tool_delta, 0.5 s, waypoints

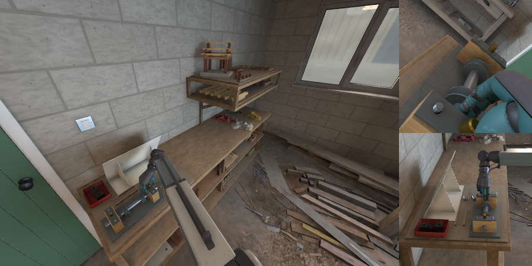R -322 787 588, 0 100 0, -67 0 -75, 39, tips 15 16 122, 24 70 123, 7 70 123, -8 28 65, -17 31 56. Base. Camera 1684, 0 53 85, 100 0 0

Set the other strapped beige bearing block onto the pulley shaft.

R500500488500500500514t500493500i500510500m500510500r500500503l500499502 B500500500
